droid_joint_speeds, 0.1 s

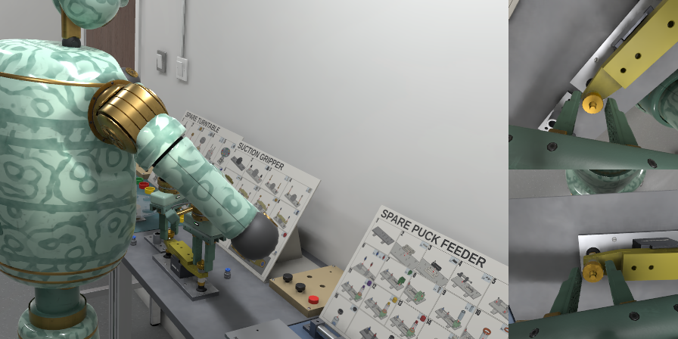R joints 41 37 -71 122 87 -119 116, 308 -132 84, 0 0 -100, 0 100 0, 34. L joints 88 18 -121 109 92 -72 -134, 343 64 84, 0 0 -100, -95 -31 0, 34. Torso joints 407. Base. Camera -520 -1181 741, 65 70 -30, 75 -66 7

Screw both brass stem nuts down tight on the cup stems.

[-0.06, -0.01, 0.08, 0.01, 0.01, -0.05, -2.16, 0.69, 0.02, 0.00, -0.03, 0.05, -0.06, 0.03, 2.24, 0.69, 0.000, 0.000, 0.000, 0.00]
